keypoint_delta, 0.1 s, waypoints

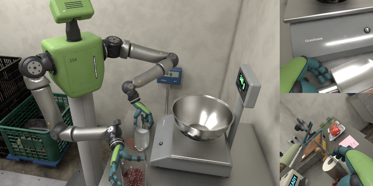R -24 692 543, 79 17 -59, -60 0 -80, 96, tips 15 -28 113, 21 122 113, 4 124 114, -13 125 109, -30 121 88. L 9 752 872, -17 85 -50, -99 -14 9, 42, tips 15 -18 124, 24 -75 125, 6 -76 125, -10 -40 66, -21 -39 60. Camera 775, 0 53 85, 100 0 0

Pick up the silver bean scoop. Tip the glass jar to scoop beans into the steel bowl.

R506503499500499493495499496t500501501i500502499m500499501r500495504l501495505 L500500500504500499495499500t500500500i500500499m501499500r500500499l500501499
